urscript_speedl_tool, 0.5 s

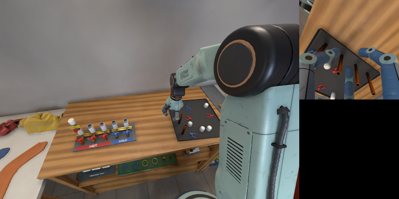R 133 563 427, -1 100 -2, -28 1 96, 43, tips 0 -29 146, 25 15 147, -26 15 147. Base. Head -11 45. Camera 1561, 0 71 71, 100 0 0

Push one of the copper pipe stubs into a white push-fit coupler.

speedl(in_tool([-0.143, 0.015, 0.011, -0.01, -0.01, -0.01]), a=5)
rq_move(178)
set_thumb([0.000, 0.000, 0.000])
set_index([0.000, 0.000, 0.000])
set_middle([0.000, 0.000, 0.000])
set_base([0.000, 0.000, 0.000])
set_head([0.00, 0.00])
